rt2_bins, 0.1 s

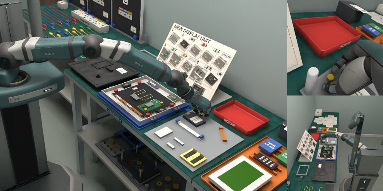R 546 650 21, -16 33 -93, 91 42 0, 14, tips 15 26 125, 15 67 126, 6 43 74. Base. Camera 1360 -370 900, -65 54 -53, 62 79 4

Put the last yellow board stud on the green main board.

0 128 128 128 128 128 128 218 128 128 128 128 128 128 128 128 128 128 128 128
